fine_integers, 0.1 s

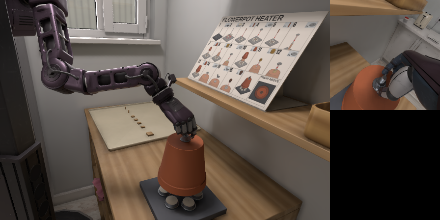R -115 -640 1038, 23 -22 -95, -68 -73 1, 16, tips 7 21 103, 14 61 106, 5 37 62, -8 34 55, -18 33 50. Base. Camera -659 -603 1319, 93 5 -37, 7 -100 5
-11484,-63987,103780,27800,-10899,4442,1557,719,2067,10343,1418,6111,10563,548,3657,6159,-806,3411,5487,-1799,3310,4956,0,0,0

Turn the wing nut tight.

-11501,-63761,104189,28762,-9270,4016,3325,1383,685,10411,1212,7068,10504,549,3661,6133,-808,3414,5447,-1784,3314,4975,-1,4,-1
